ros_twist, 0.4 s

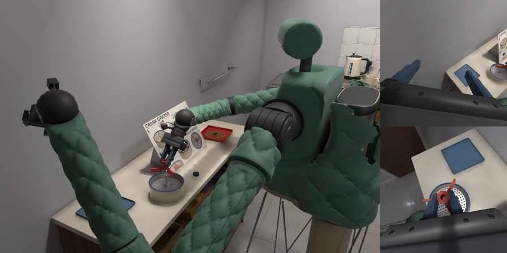R 540 211 175, 6 63 -77, 100 -10 0, 27. L 568 670 497, 80 -31 -51, -53 -78 -35, 110. Camera -221 1087 834, 53 -75 -39, -81 -58 0

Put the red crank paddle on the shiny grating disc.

right_twist: {linear: {x: 0.006, y: -0.010, z: -0.002}, angular: {x: 0.00, y: 0.00, z: -0.03}}
right_gripper: {position: 0.014}
left_twist: {linear: {x: 0.001, y: 0.001, z: -0.001}, angular: {x: 0.00, y: 0.00, z: 0.00}}
left_gripper: {position: 0.110}
